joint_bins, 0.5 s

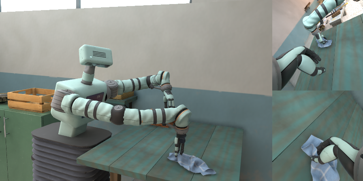R joints 95 20 -49 33 108 -108 -20, 667 -88 831, -5 -45 -89, 9 89 -46, 9, tips 13 29 105, 18 49 106, 4 53 105. L joints 92 74 -54 111 112 -78 40, 543 151 983, 0 0 -100, -72 69 0, 23, tips 13 -21 105, 18 -57 105, 4 -57 105. Torso joints 144. Base. Camera 935 -1215 1324, -39 90 -16, 91 40 3

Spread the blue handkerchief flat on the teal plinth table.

129 125 128 123 127 130 126 0 128 135 128 128 122 127 128 122 128 128 128 128 128 128 128 128 73 128 128 128 128 128 128 128 128 128 128 128 128 128
